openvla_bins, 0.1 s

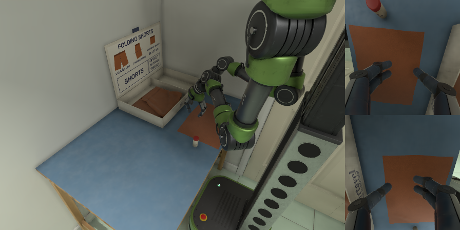R 224 -121 1254, 2 78 63, 90 26 -34, 45, tips 0 -32 145, 12 31 147, -12 31 147. L 125 -17 1129, 2 78 63, -85 -32 42, 45, tips 0 31 146, 12 -30 147, -12 -30 147. Base. Camera 822, 2 -76 -65

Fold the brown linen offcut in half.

133 136 127 128 127 128 92 128 128 128 128 128 128 128 128 128 133 137 126 128 128 128 91 128 128 128 128 128 128 128 128 128 128 128 128
